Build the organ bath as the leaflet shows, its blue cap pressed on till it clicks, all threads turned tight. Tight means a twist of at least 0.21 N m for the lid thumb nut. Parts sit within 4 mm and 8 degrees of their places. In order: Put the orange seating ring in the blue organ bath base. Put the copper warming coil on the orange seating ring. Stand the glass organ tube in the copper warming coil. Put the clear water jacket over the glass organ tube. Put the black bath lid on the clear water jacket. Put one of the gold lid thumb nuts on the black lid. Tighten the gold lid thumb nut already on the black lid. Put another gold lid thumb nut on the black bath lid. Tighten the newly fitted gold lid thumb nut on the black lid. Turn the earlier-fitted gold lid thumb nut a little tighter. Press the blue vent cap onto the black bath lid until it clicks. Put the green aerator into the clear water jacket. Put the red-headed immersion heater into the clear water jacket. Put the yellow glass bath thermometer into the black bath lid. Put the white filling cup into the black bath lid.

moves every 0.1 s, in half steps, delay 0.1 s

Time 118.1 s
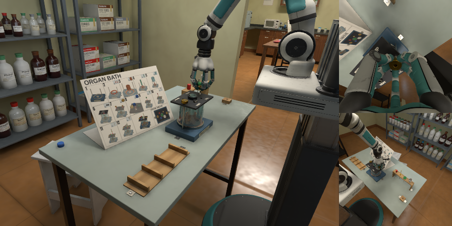C525 R547588518500600500575500434024t500480646i518494646m512516645r488516646l481494645e600444487

R503508500
R503510500
R503510500
R501508502
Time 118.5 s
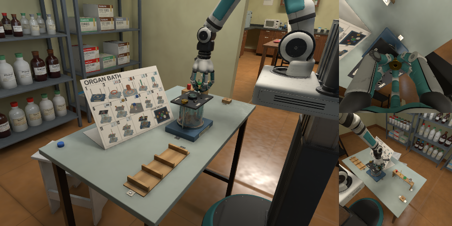C525 R547590518500600500575500434024t500480646i518494646m512516645r488516646l481494645e599445488

R503510500
R503510500
R501510502
R501506502
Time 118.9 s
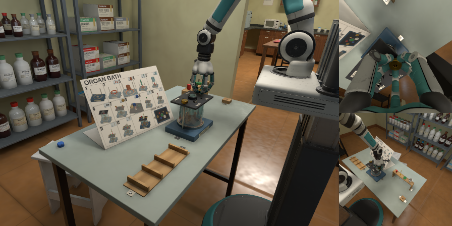C525 R547592518500600500575500434024t500480645i518494645m512516645r488516646l481494645e597446489

R503498500t500510495i490504495r506488493
hold
hold
hold
hold
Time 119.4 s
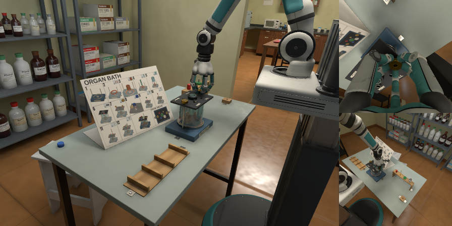C525 R547592517500600500575500434024t500480645i518494646m512516645r488516646l481494645e597446489

hold
R502498503500508500500
R502498503500544500500
R502500503500584500500
R502500503500604500500
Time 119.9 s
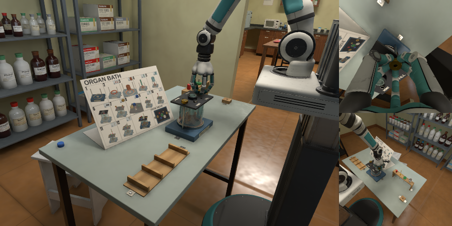C525 R547592518500600500551500414024t500480645i518494646m512516645r488516646l481494645e597446489

R502498503500608500500
R502498503500610500500l510502495
R501498502501610502500
R501498502501610502500
